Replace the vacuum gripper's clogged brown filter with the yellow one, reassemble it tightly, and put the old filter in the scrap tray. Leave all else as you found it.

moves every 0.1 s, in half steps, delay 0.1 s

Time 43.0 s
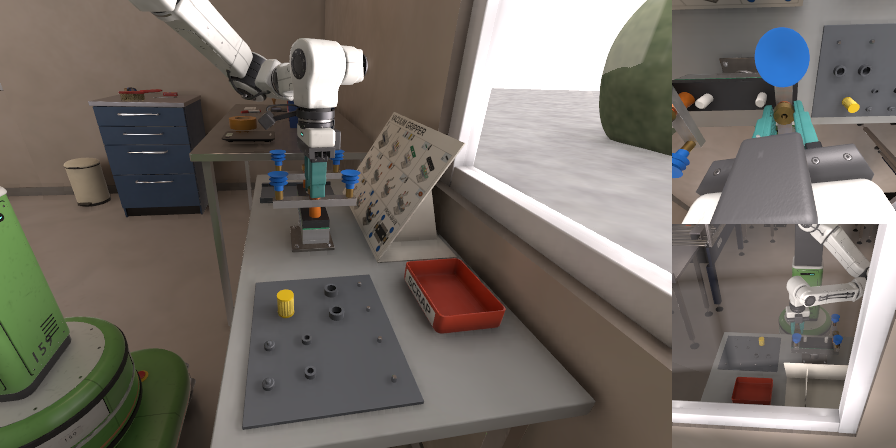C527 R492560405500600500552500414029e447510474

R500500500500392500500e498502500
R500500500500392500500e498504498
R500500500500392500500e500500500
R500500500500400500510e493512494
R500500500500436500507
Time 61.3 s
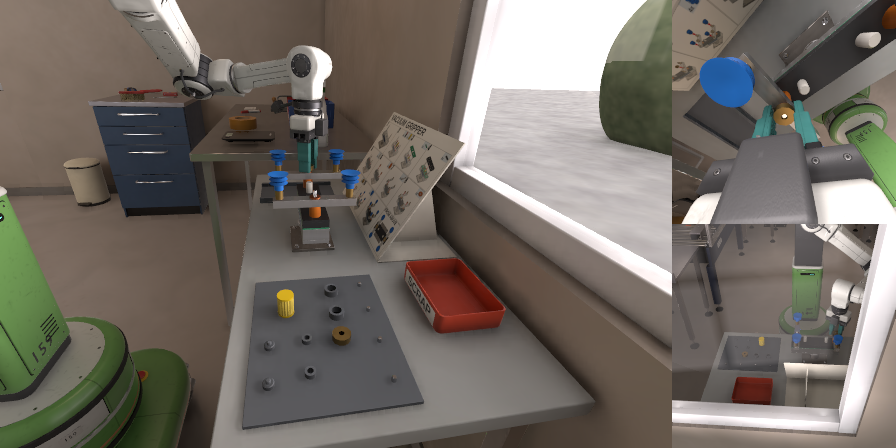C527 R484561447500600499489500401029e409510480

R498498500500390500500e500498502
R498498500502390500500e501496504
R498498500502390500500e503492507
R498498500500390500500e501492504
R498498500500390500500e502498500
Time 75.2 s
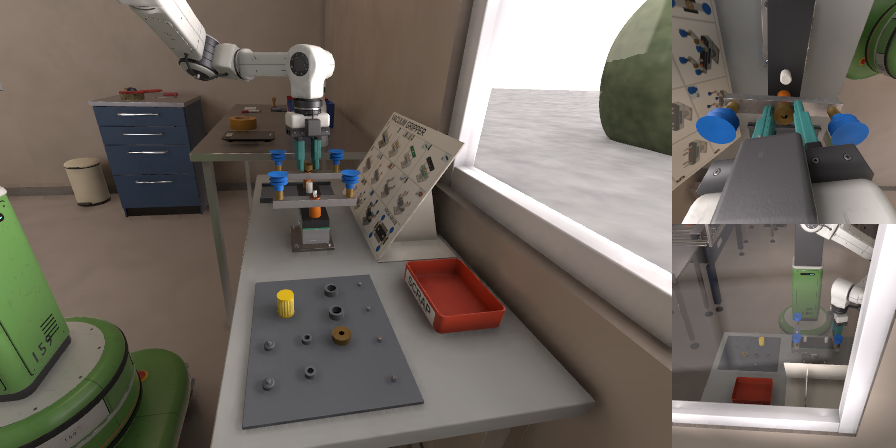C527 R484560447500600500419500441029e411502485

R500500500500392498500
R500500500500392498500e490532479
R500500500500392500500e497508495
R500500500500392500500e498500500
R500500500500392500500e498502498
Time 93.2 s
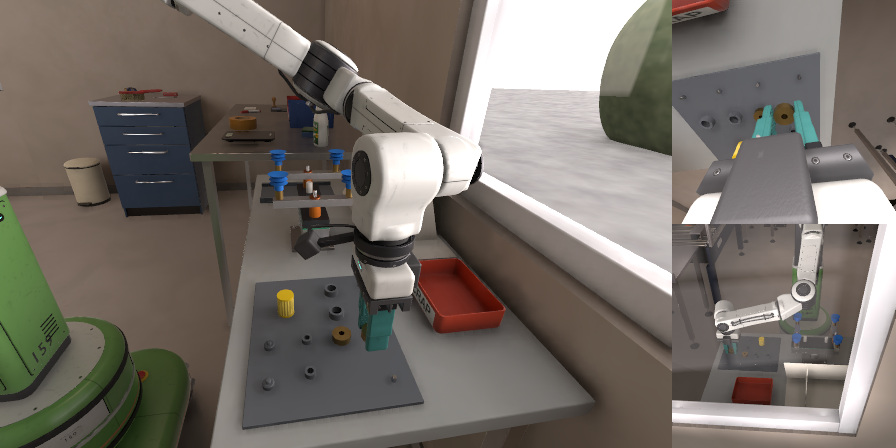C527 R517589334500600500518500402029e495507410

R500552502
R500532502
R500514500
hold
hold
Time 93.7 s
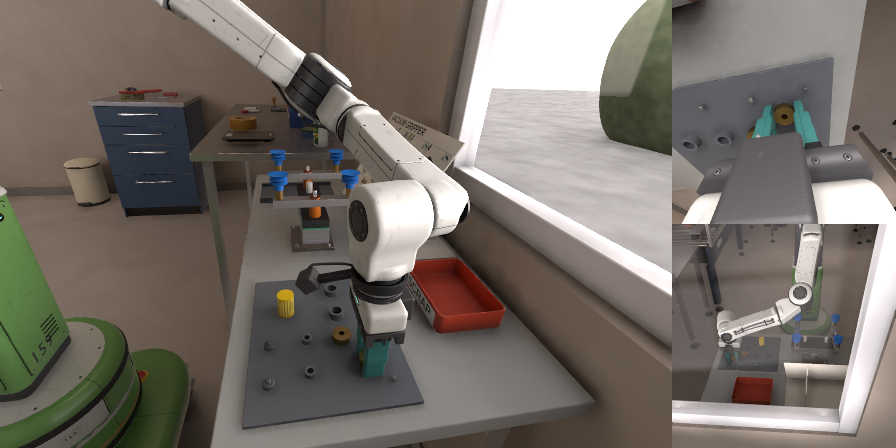C527 R517597334500600500518500402029e493511408

R500500502500502500511
hold
R500500500500500500500
hold
hold
hold
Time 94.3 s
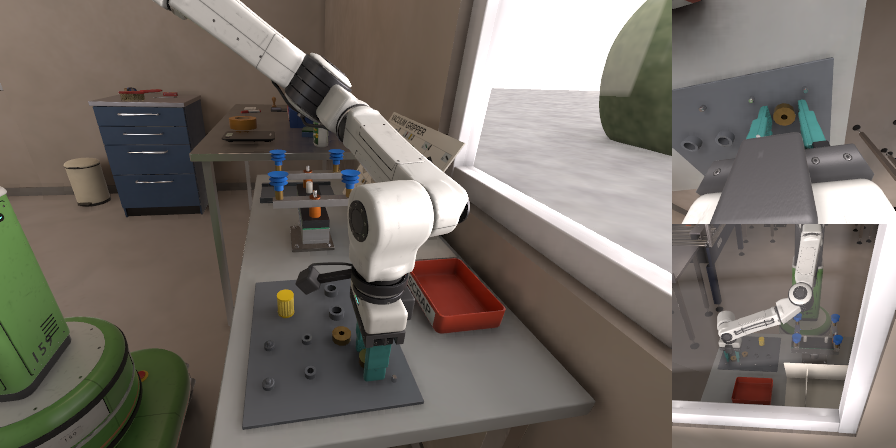C527 R517597334500600500518500402040e493511408

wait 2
R500480502
R500456502
R500430500e518468518
R500412500e522460519
R500398502e524454522
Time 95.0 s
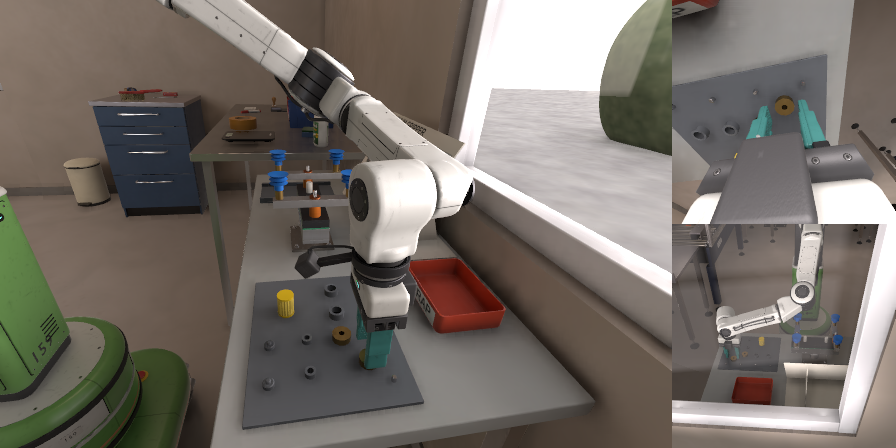C527 R517586334500600500518500402040e496505412

R497394505500500500497e522454523
R495394515500500500497e518454529
R492396529e514456538
R488404546e509460553
R482418564e500466566
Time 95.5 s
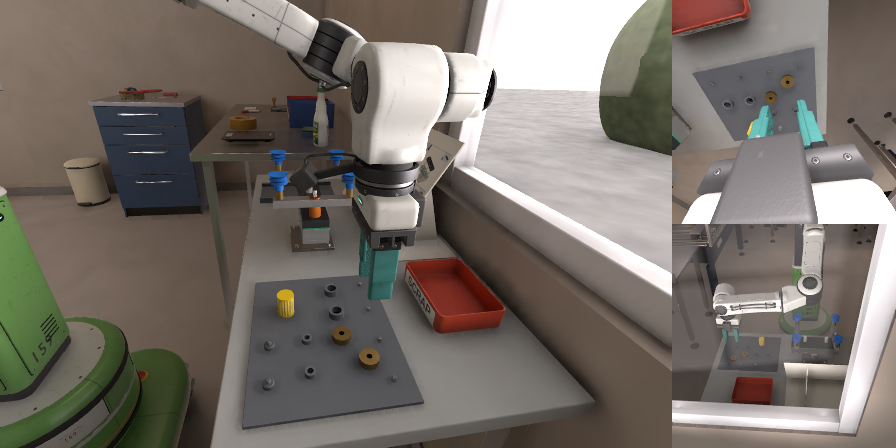C527 R516559339501600500518499402037e500494422

R478436581e488474581
R474454592e476480591
R470474600e464488597
R469486604e454494598
R471496606e446498599
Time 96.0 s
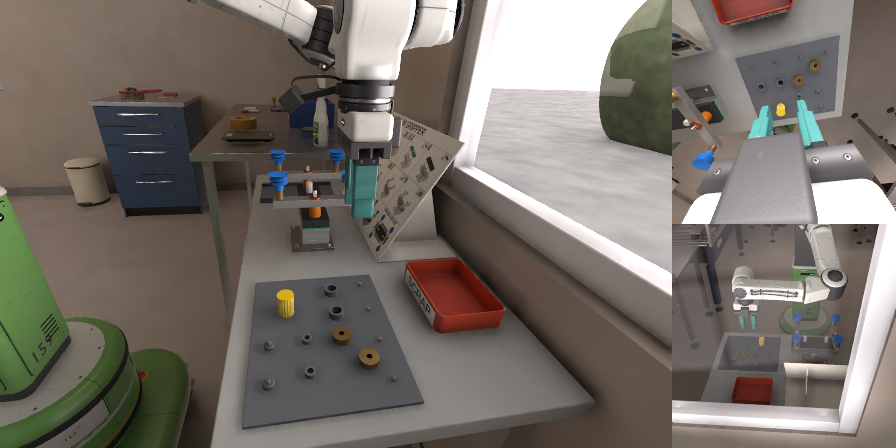C527 R509545361501600500518499402037e493489445

R471500606e438496597
R471500606e430494595
R469500606e423490592
R469500606e415486588
R469500606e408484582
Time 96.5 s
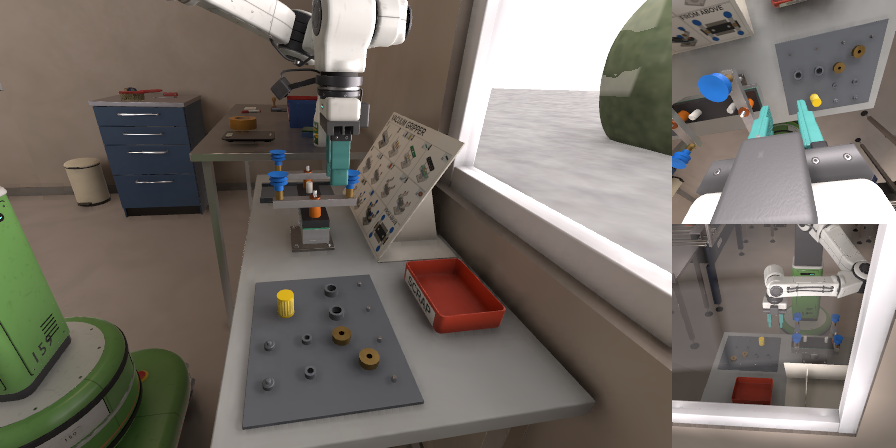C527 R501545389501600499518499402037e474487470

R471500606e401482577
R471500604e399478568
R469498604
R469498604
R469500606
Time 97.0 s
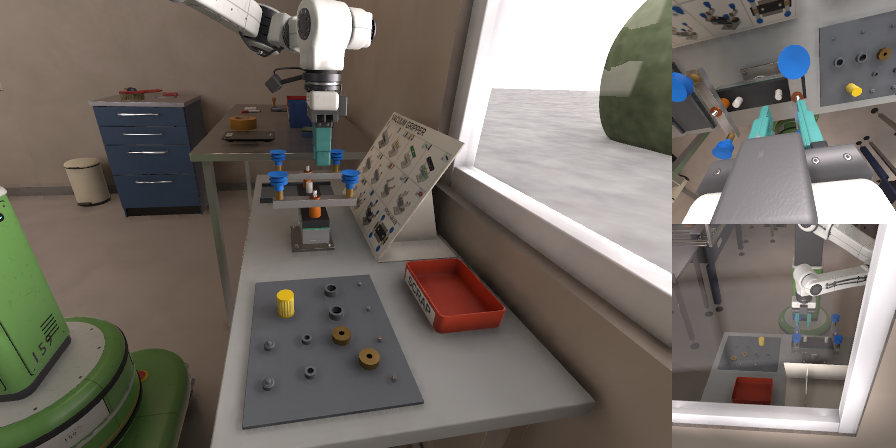C527 R493545417501600499518499402037e445482488

R471502606e392470534
R471506604e396468526
R473516596
R478540571
R486562544
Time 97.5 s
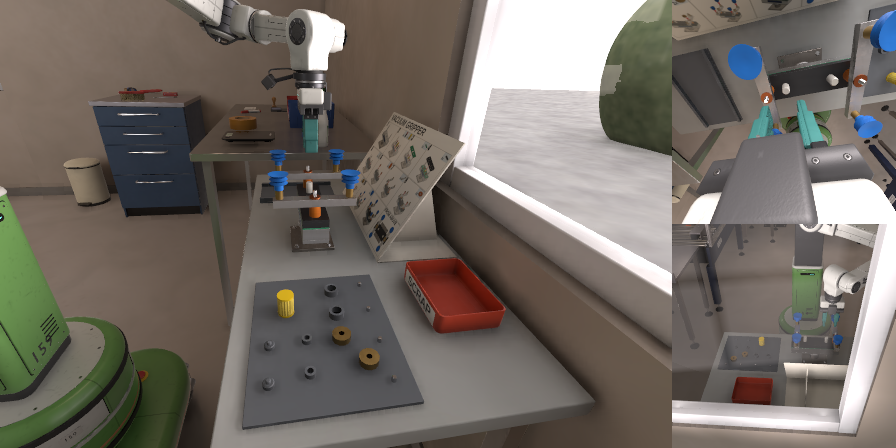C527 R485548443501600499518499402037e420477494

R494568519
R499560506
R500550500
R500542500
R500524498
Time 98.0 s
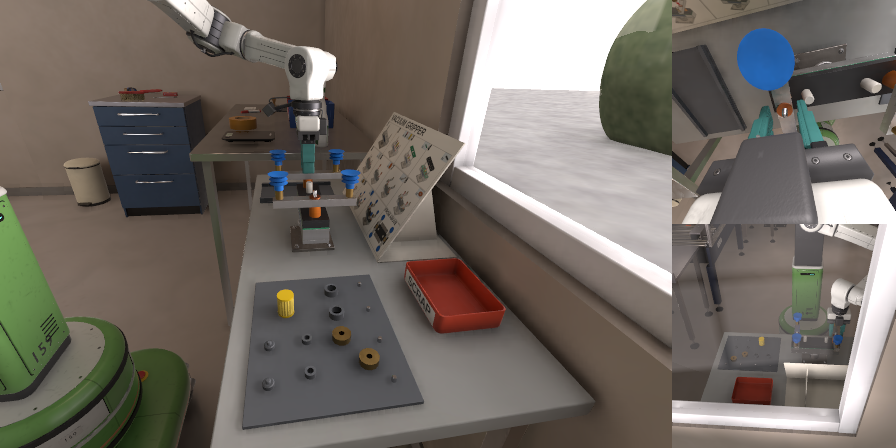C527 R484564447500600499518499402037e417486492

hold
hold
R500498500500500500463
hold
hold
hold
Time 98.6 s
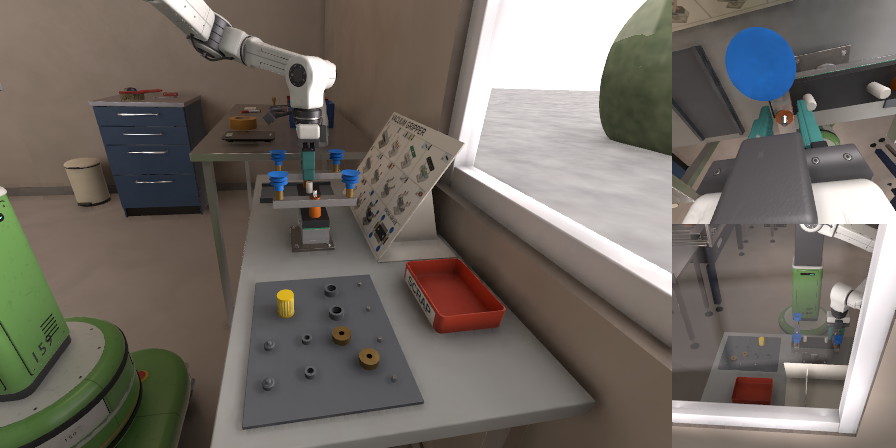C527 R484566447500600500518500402029e417486492

hold
hold
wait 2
R500484500
R500466500
R498452500e502468509
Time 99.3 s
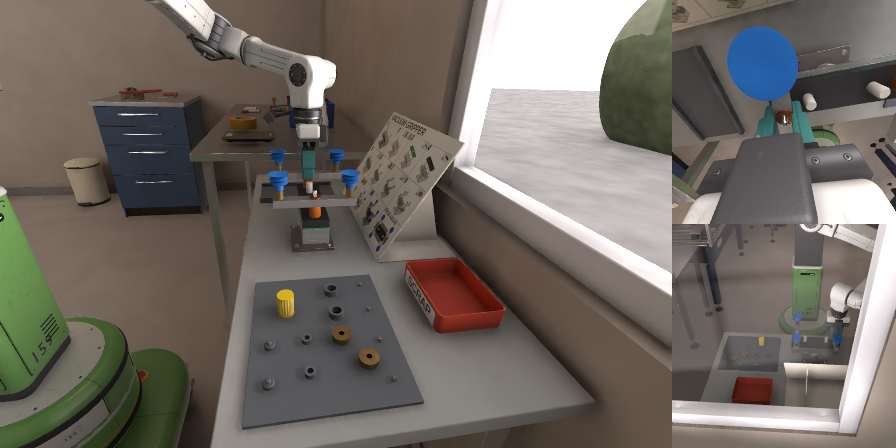C527 R484564447500600500518500402024e417485492

R497448503500502500500
R488446518500512500500
R474452535500526500500
R457468558500540500500
R444486576500552500500
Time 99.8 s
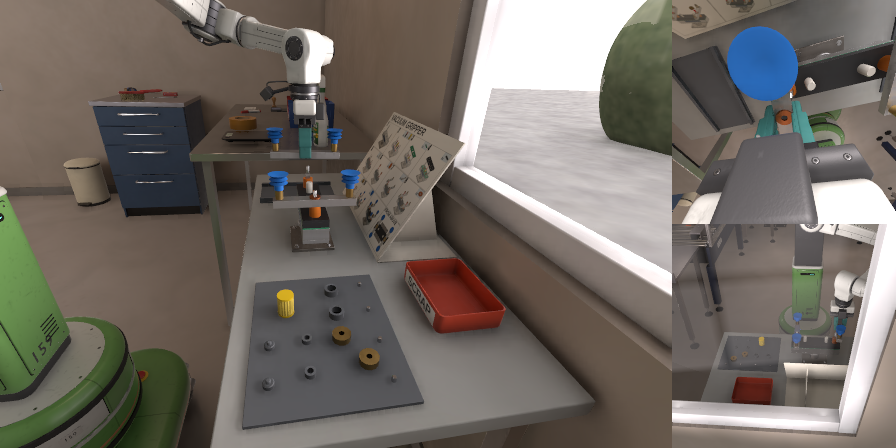C527 R480551452501600500505500400024e409473494

R438496585500558502500
R438498587502558502500
R438502587502558500500e421458485
R438508585500560500500e428464482
R441518583500560500500e439480480
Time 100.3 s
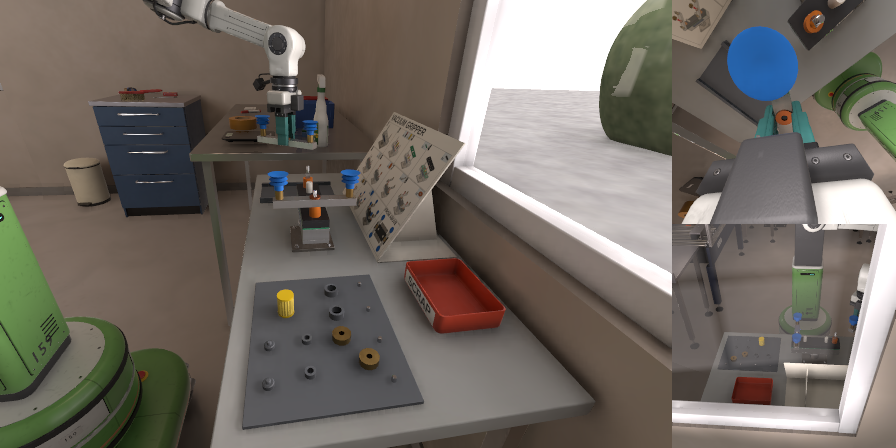C527 R464551475500600500454500411024e387463491

R442532579500560500500e449496481
R448550570500560500500e465514484
R456566560500560500500e478526489
R465582546502558500500e495536495
R474594533502558500500e505548497
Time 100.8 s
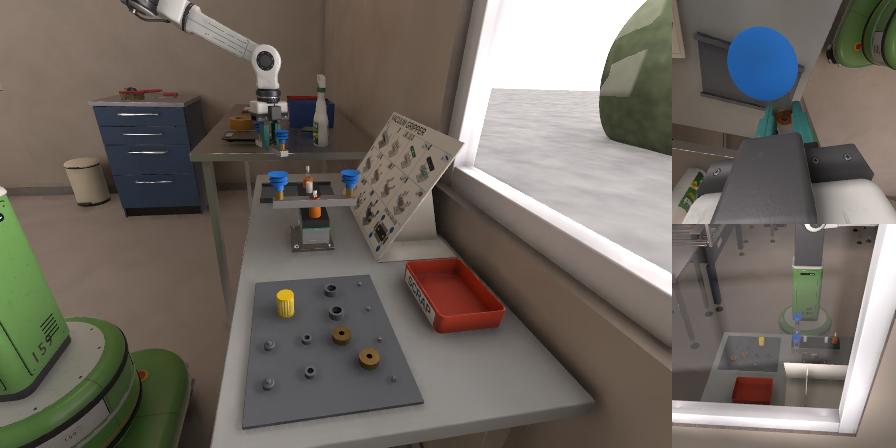C527 R451564493500600499415499448024e379467488

R487600520500552500500e515554499
R494598509500542500500
R497584503502526500500
R500566500
R500546500500502498500
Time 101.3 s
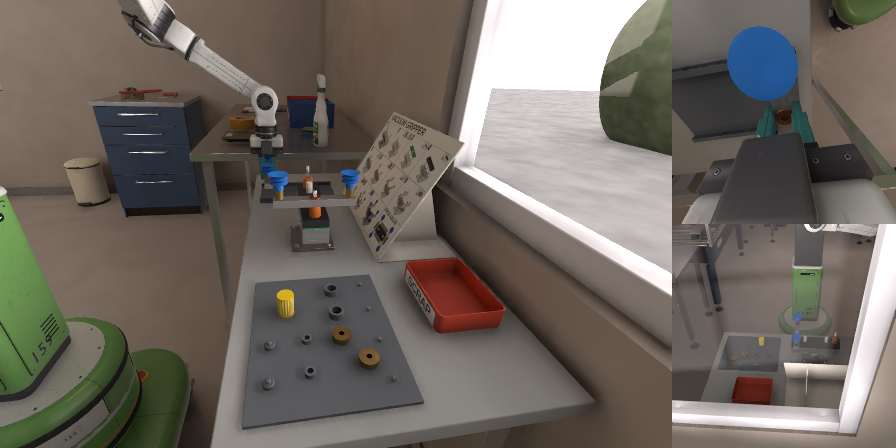C527 R448589497499600500402499481024e384481487

R498528498
R500512500
hold
hold
hold
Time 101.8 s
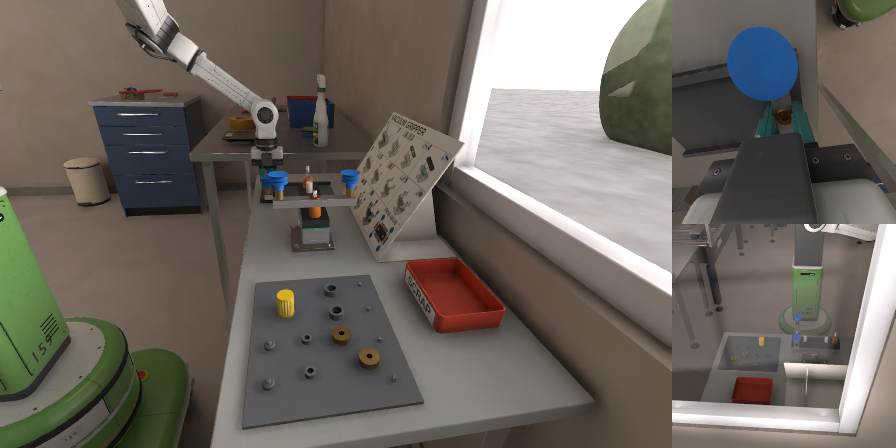C527 R448594497500600500402500482024e384484486

R500500500500502500514
hold
hold
hold
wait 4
R500480498500498500500
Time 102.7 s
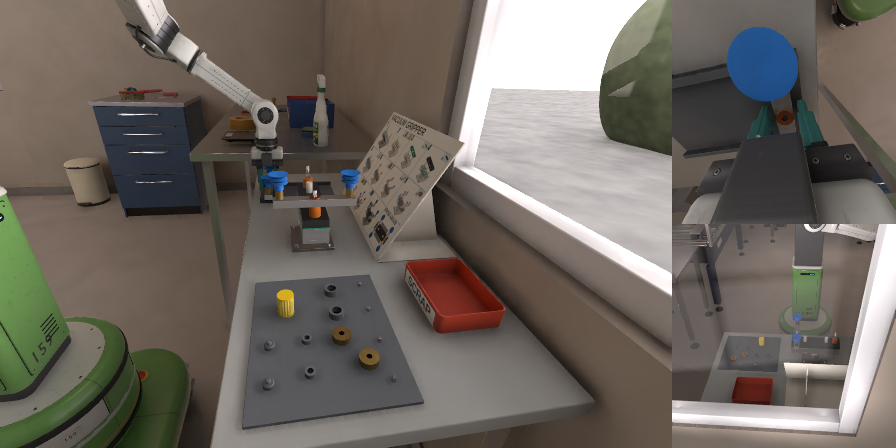C527 R448594497500600500402500483038e384484486

R500458498502496500500
R500430500502490500500
R500410500500480500500e480438506
R501394496498468500500e481432504
R502390490498462502500e481430502
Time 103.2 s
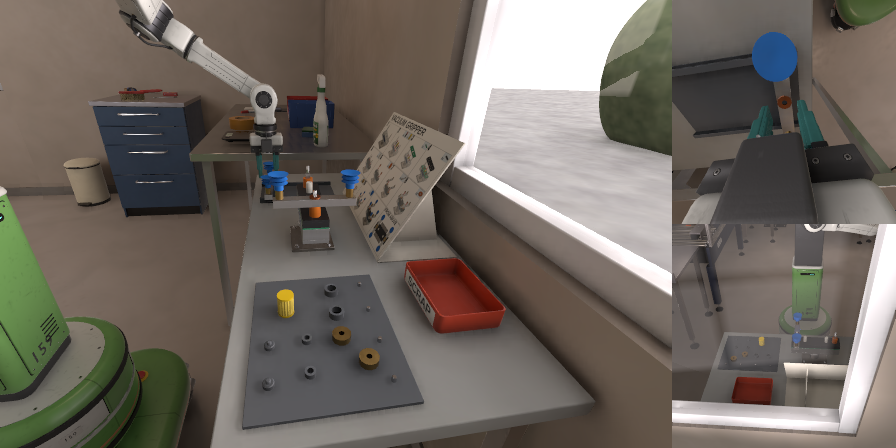C527 R448578497500600500404500472038e379471487

R509392477500460500500
R518398463500458500500
R527410442500456500500
R535426426498458500500
R542448413498458500500e540478515
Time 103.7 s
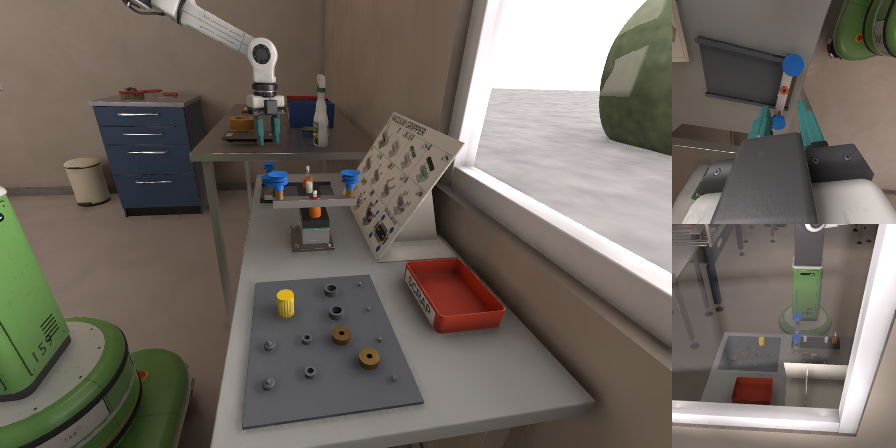C527 R453552487500600500421500438038e378458488

R545466406500458500500e555494522
R549482400500458500500e566512525
R549492398498458500500e575526523
R549500396498458500500
R549498396500456500500
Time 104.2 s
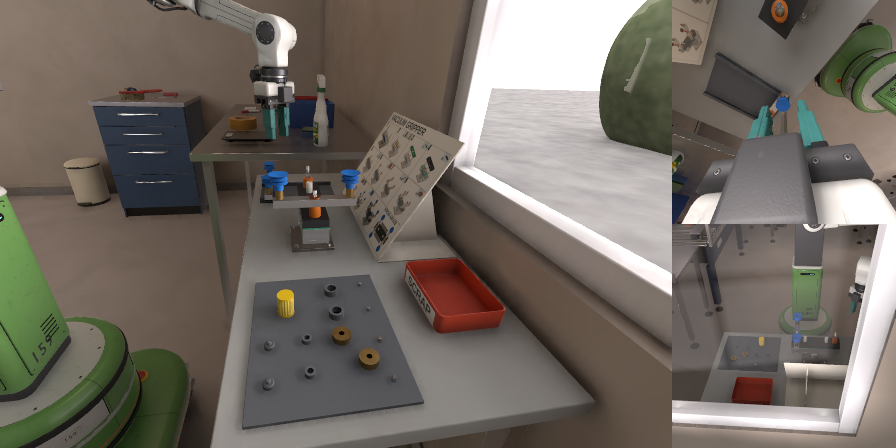C527 R465545462500600500450500413038e396461494

R547500398500456500500e600562510
R547500398500458500500e606568503
R547498396498458500500e616562493
R549500396498458500500
R549500398500458500500
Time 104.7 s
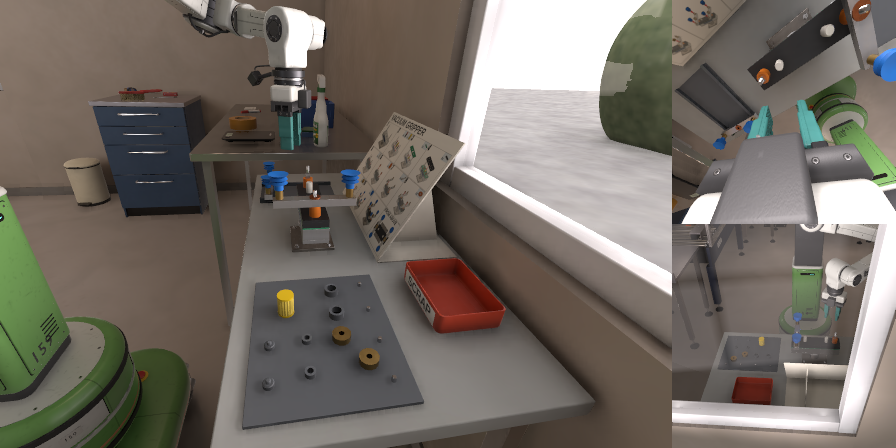C527 R478545434500600500486500401038e425477494

R549500398500458500500
R547506398500466500500
R544516403500474500500e614544445
R534540428500484500500
R520564457
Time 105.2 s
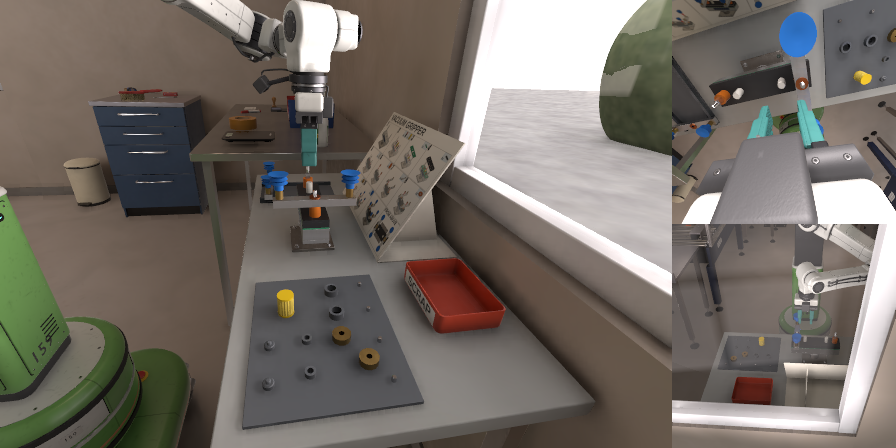C527 R490548409500600500517500401038e455490481

R508568481498498498500
R503560495
R500550500
R500542500500500500462
R500524500
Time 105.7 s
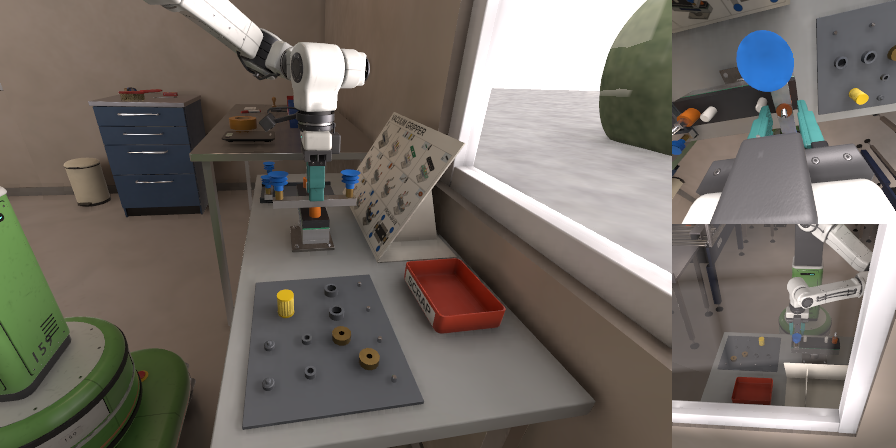C527 R492564405500600500518500402038e454499478

hold
hold
hold
hold
hold
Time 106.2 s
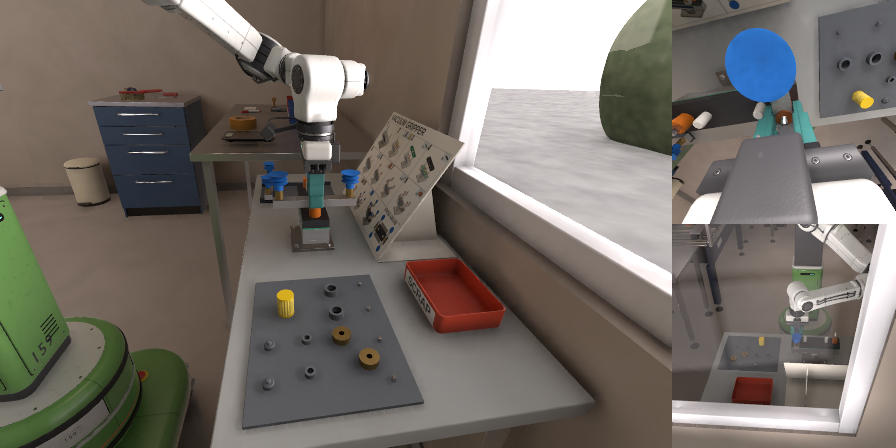C527 R492566405500600500518500402024e454499478

hold
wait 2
R500484500
R500466500e509480506
R498452500e513474507
R497448503500502500500e508472510
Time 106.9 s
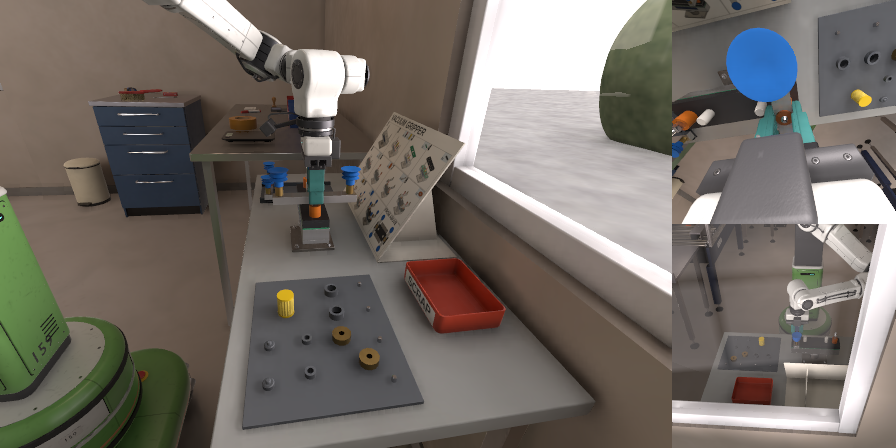C527 R492561405500600500518500402024e455496479

R493446521500508500500
R486450544500518500500
R478468573500528500500
R472486592500536500500
R467496603500542500500
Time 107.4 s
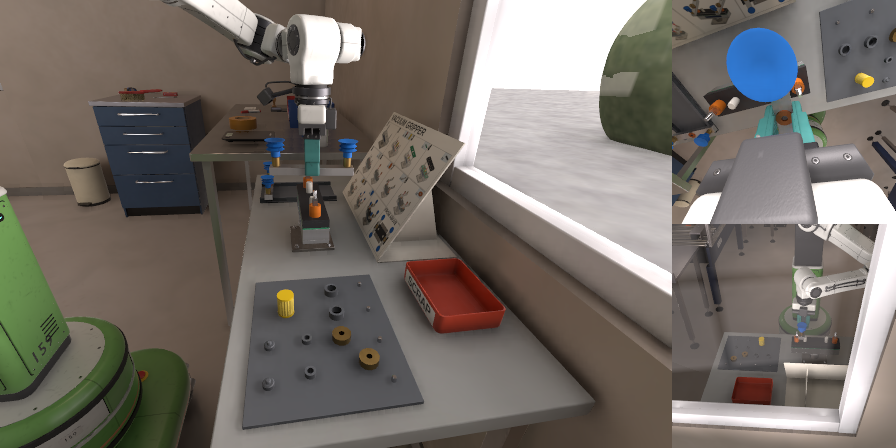C527 R488550416500600500503500400024e443485488

R467498605500544500500e395438538
R467498605502542502500
R467498605502542502500e394464518
R467498603500544500500e390482507
R467498603500544500500e399476502
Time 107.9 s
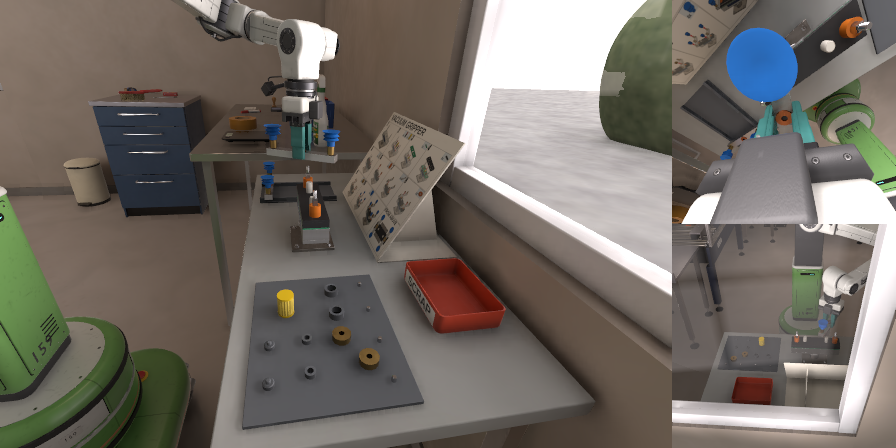C527 R480550444500600500464499407024e414474495

R469498604502544500500e414466500
R469498604502544500500e427460496
R467500603500544500500e436464492
R467506603500544500500e441472491
R468516601500544500500e453486490
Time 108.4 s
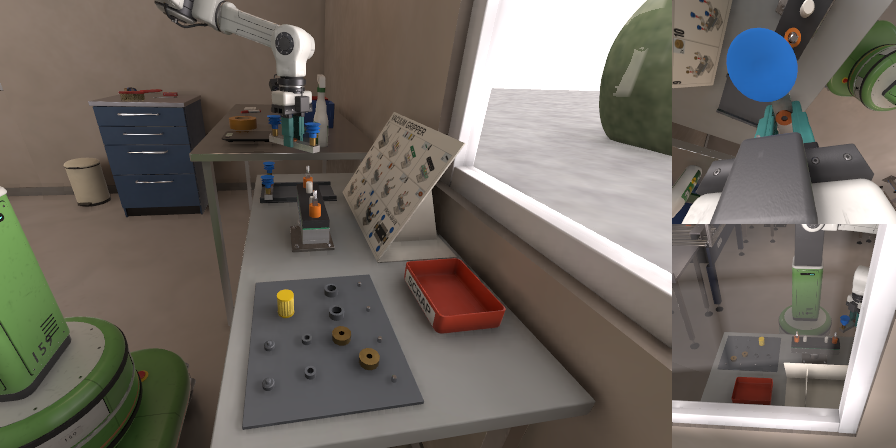C527 R471551471500600500431499428024e395465493

R470528598500542500500e465502490
R472548588502542500500e475514492
R477566577502544498500e487530493
R483582560500544498500e501546494
R487594542500540500500e509552496
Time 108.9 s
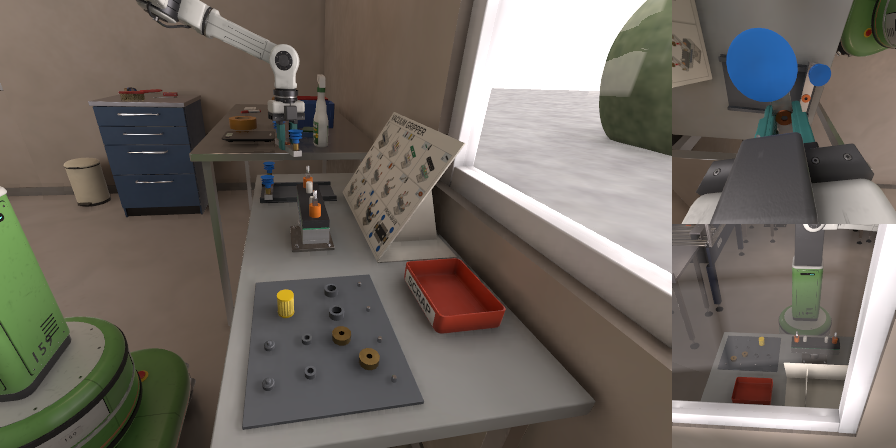C527 R464563495500600500408500460024e390471491

R492602525502532500500e520562494
R497602512502524500500e522562493
R500590502500514500500e519558490
R500572500e516546491
R500546498
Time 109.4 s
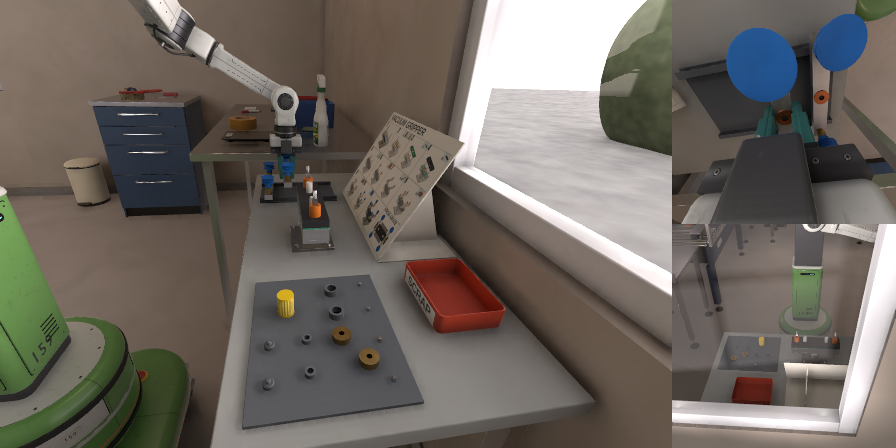C527 R462589500500600500402500481024e395486489

R500528498
R500512498
hold
hold
R500500500500502500514
hold
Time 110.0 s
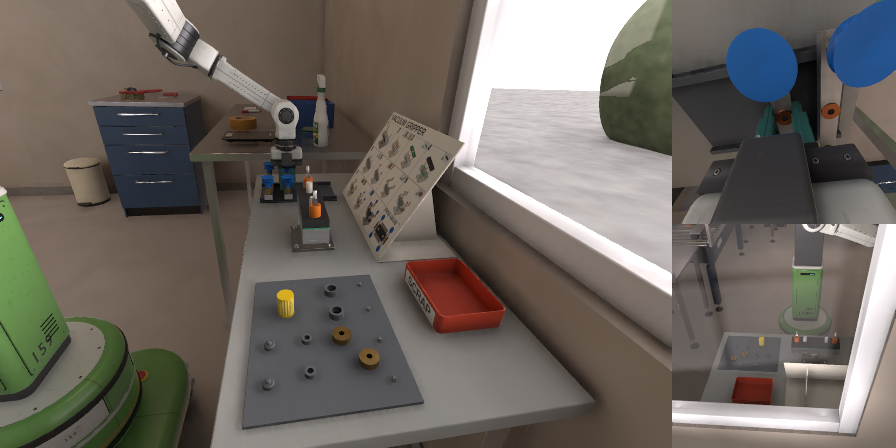C527 R462594499500600500402500481024e396488489

R498500500500500500500
hold
hold
hold
hold
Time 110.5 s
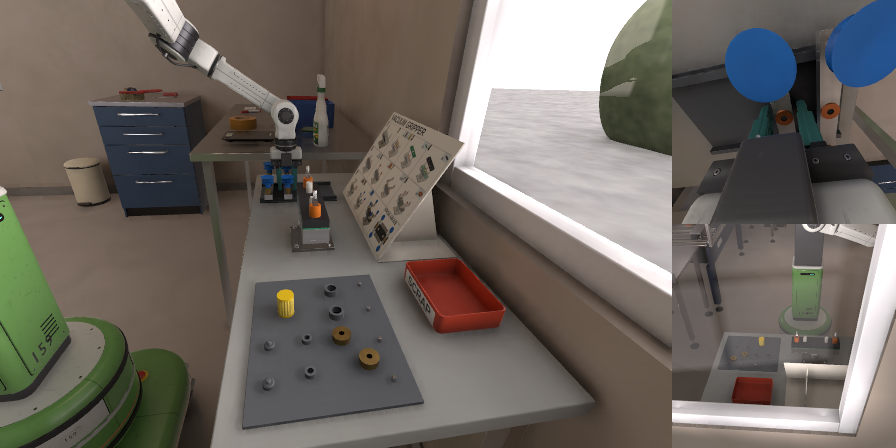C527 R462594499500600500402500482038e395488489

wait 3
R502478500
R502454500500500500532
R500428500
R501412494
R505400485e485428513
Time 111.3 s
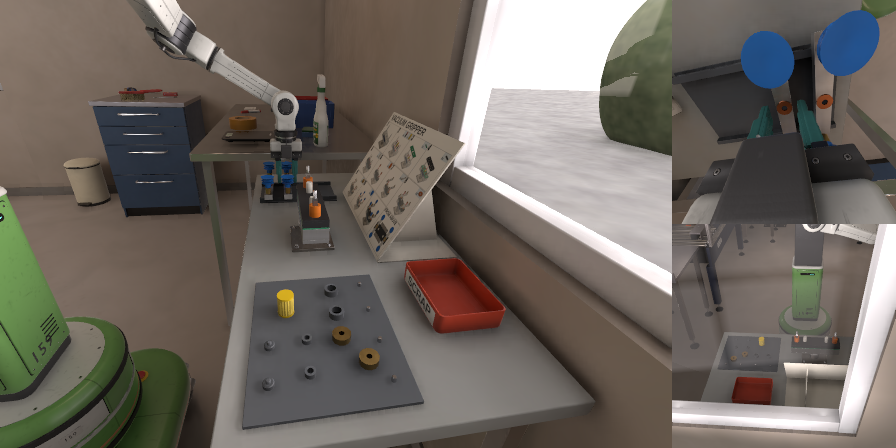C527 R462583499500600500402500482043e392480490

R510398474
R516404456
R522414439
R525434422
R530452410
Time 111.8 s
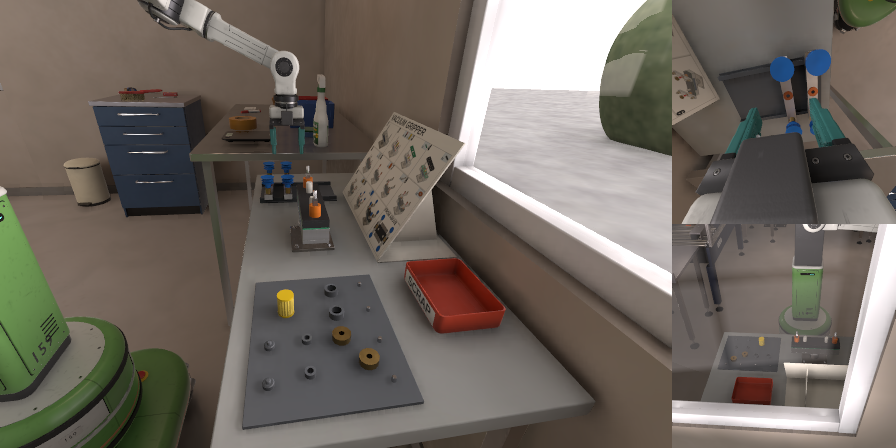C527 R466559488500600500402500482070e392465493

R534472401e545490512
R537484398e563500512
R535494397e560532507
R535498395e559556503
R535500395
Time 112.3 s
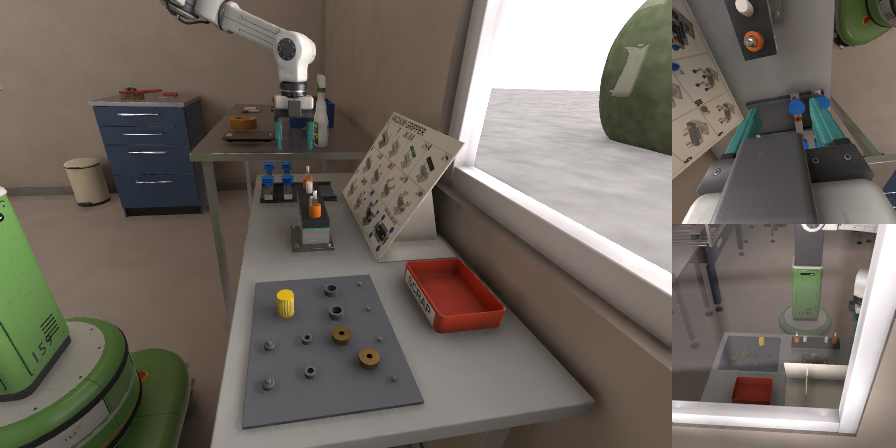C527 R475553462500600500402500482070e406470495

R537500396
R537502398
R535506397
R531528406
R527552422
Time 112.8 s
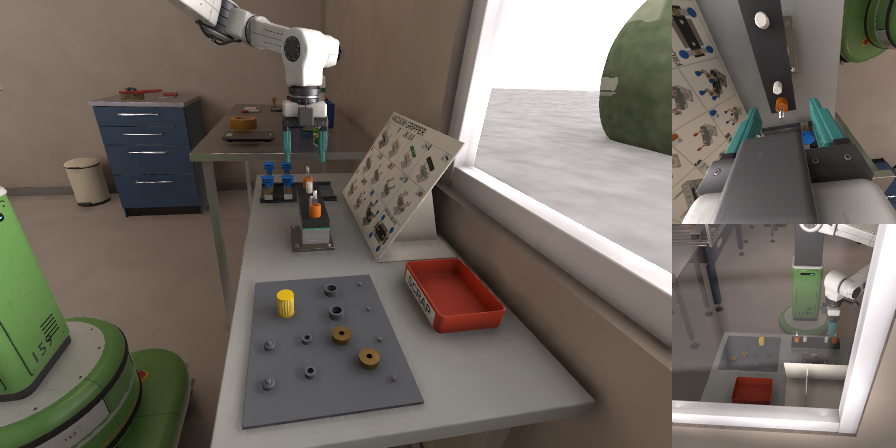C527 R485554435500600500402500482070e431481492

R517570450
R507574477
R502560492
R500544498
R500534500
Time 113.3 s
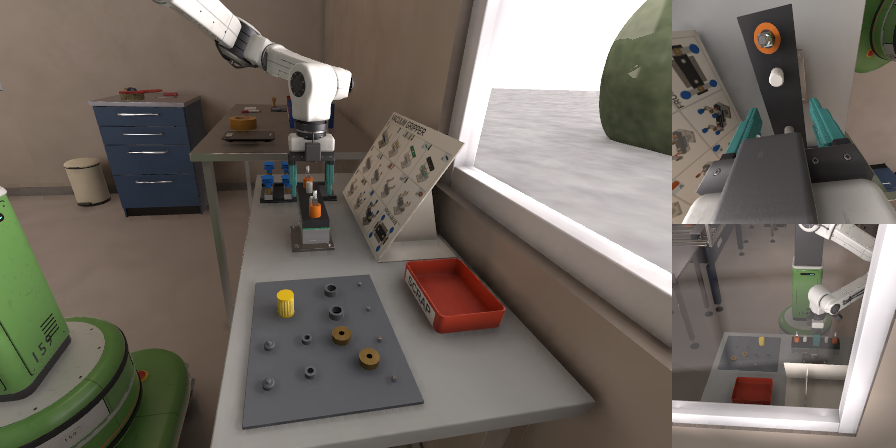C527 R488571426499600500402499482070e437492487

R500528502
R500516500
hold
hold
R498498500500500498460
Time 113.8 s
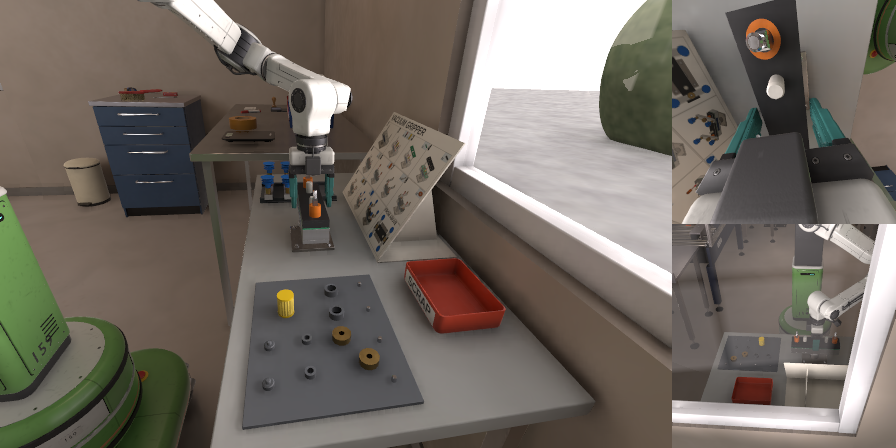C527 R488576426500600500402499482070e437494486

R500498500500500500460
R500498500500500500460
R500500500500500500460
R498500500500500500460
R500500500500500500490
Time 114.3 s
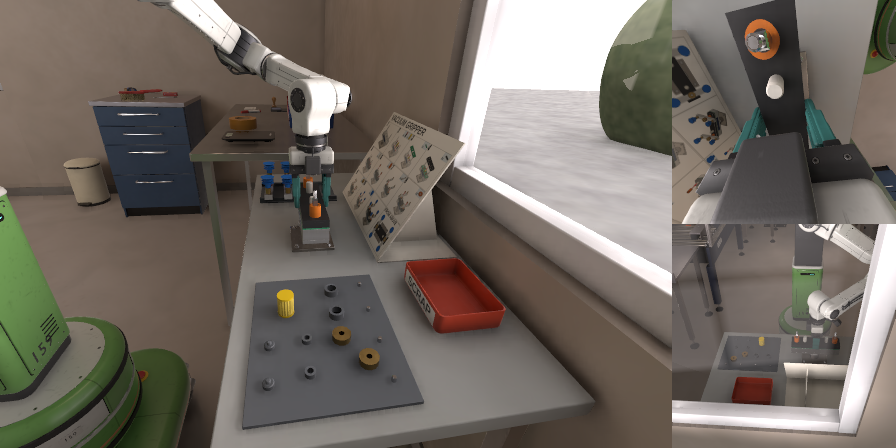C527 R488576426500600500402500482056e437494486

R500500500500500500490
R500500500500500500490
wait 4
R500484500
R500468500
R500456500
R500450500
R500446500
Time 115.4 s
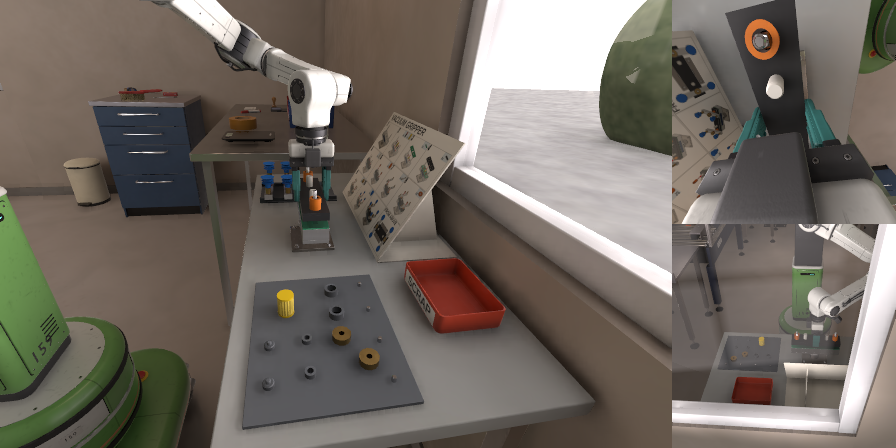C527 R488569426500600500402500482056e437490488

R500446500
R500446500
R500448502
R498456520
R499466541
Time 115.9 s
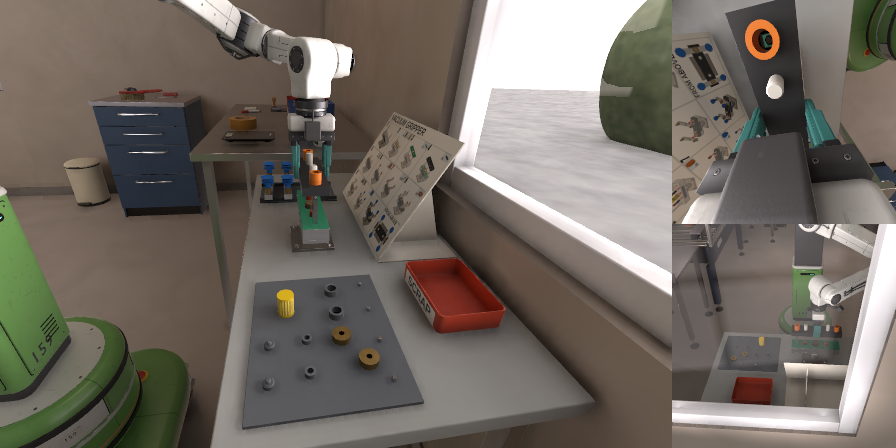C527 R488556427500600500402500482056e436483490

R498478555
R497490559e458470513
R497496559
R497498559
R497498559
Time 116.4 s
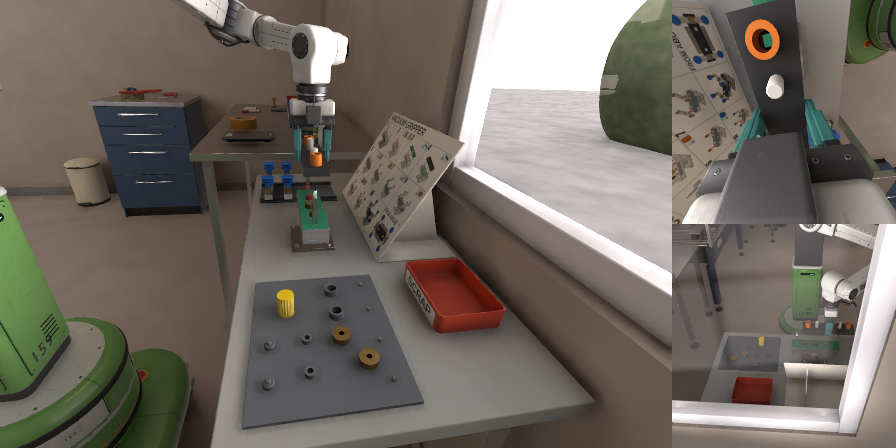C527 R487552441500600500402500482056e425476494

R497498561
R497498559
R499498559
R499498559
R497498559
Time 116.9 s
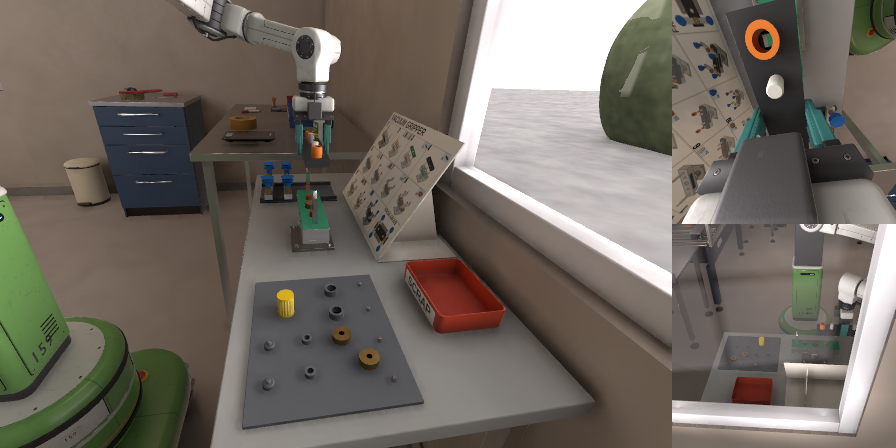C527 R487552457500600500402500482056e416473495

R497498559
R497498561
R497500559e484488500
R497500559502500500500
R497502559
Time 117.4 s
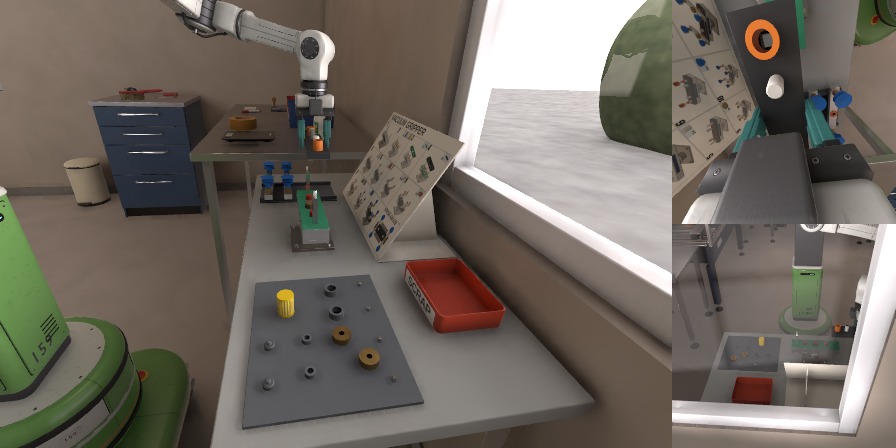C527 R486552473500600500402500482056e410471495

R497504561
R497512561
R497516559
R498522555
R499530553
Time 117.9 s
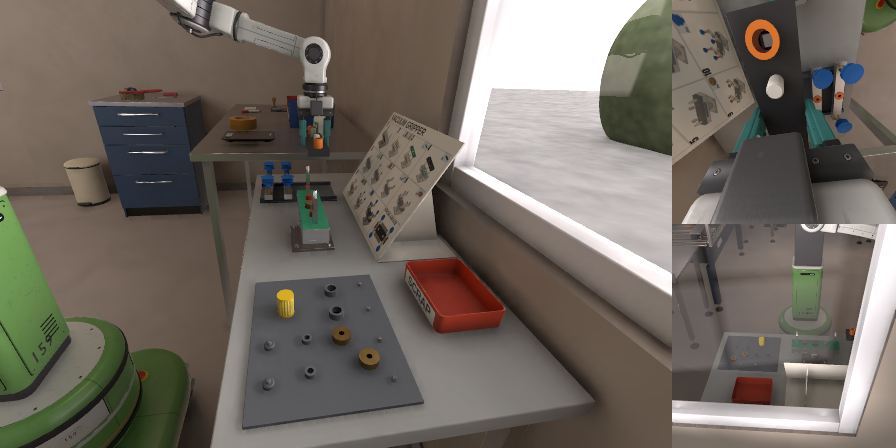C527 R486555488500600500402500482056e407473494

R498538549e503520497
R498544545e505518497
R498550538
R499556531
R499560522
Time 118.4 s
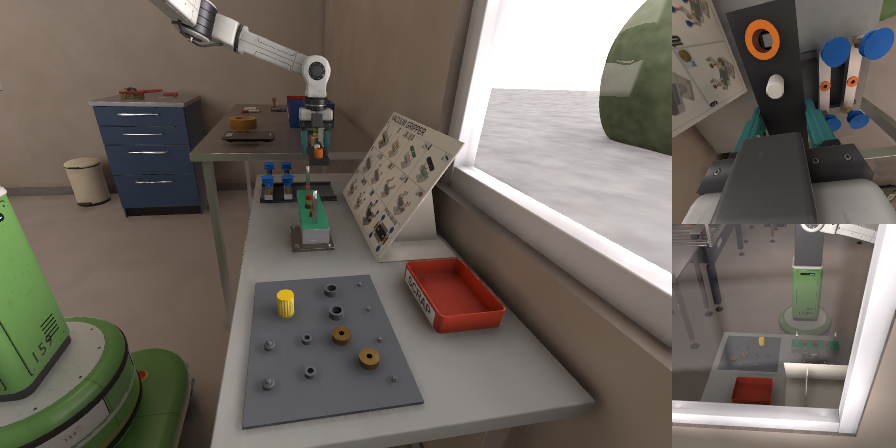C527 R485568500500600500402500482056e409480493

R499564516
R500566510
R501566506e517536489
R500564502e517534489
R500558500e515532489
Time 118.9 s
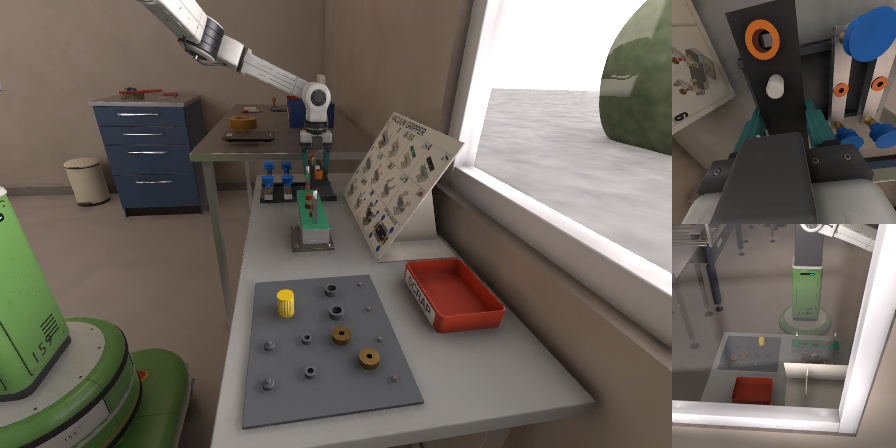C527 R485585504500600500402500482056e413491490

R498544500
R500528500
R500512500
hold
hold
